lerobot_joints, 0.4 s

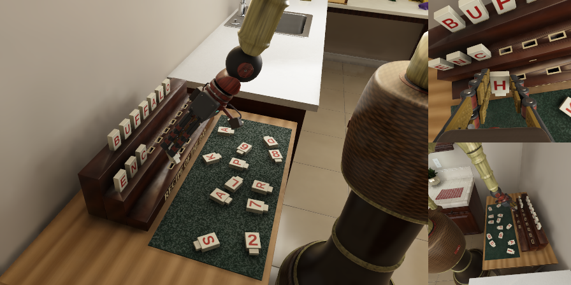R joints -44 49 2 113 9 -19 28, 531 472 135, 44 36 -82, 21 -93 -30, 33. Torso joints 413. Camera 76 970 645, 45 -67 -60, -81 -59 5
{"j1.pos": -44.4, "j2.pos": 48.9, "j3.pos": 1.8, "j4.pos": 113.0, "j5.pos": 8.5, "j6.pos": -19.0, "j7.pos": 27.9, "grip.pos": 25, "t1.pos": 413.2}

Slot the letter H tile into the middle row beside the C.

{"j1.pos": -49.7, "j2.pos": 53.6, "j3.pos": 6.2, "j4.pos": 112.6, "j5.pos": 27.1, "j6.pos": -52.6, "j7.pos": 2.7, "grip.pos": 19, "t1.pos": 413.1}
